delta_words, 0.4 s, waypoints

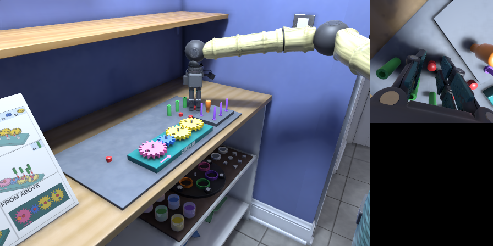R 45 460 1085, 0 100 0, -3 0 -100, 31. Base. Camera 491, 0 45 89, 100 0 0

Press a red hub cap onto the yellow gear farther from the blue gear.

R right 0 close 31 B500500500
